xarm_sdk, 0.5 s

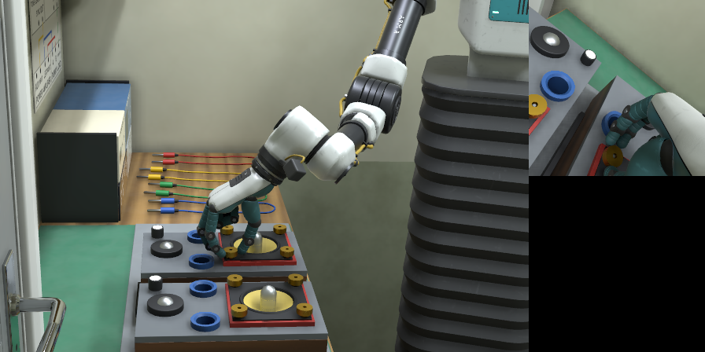R 564 -421 131, 0 -1 -100, 34 -94 1, 22, tips 9 28 123, 23 62 123, 7 68 125, -10 41 57, -22 42 51. Base. Camera 1743 -95 697, -92 -21 -34, -24 97 4
arm.set_servo_cartesian([564.4, -421.3, 131.2, 179.7, 0.0, 19.6])
arm.set_gripper_position(192)
arm.move_thumb(9.4, 28.1, 122.9)
arm.move_index(23.4, 62.0, 123.0)
arm.move_middle(6.8, 67.5, 124.5)
arm.move_ring(-9.8, 41.4, 57.1)
arm.move_little(-22.1, 41.8, 51.5)
base.move(0.0, 0.0, 0.0)

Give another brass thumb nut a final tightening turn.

arm.set_servo_cartesian([540.4, -429.8, 158.9, 179.9, 0.1, 27.9])
arm.set_gripper_position(239)
arm.move_thumb(14.1, 25.4, 124.3)
arm.move_index(23.4, 66.3, 124.7)
arm.move_middle(7.0, 67.3, 125.5)
arm.move_ring(-9.8, 40.4, 63.5)
arm.move_little(-21.7, 39.7, 55.8)
base.move(0.0, 0.1, 0.0)
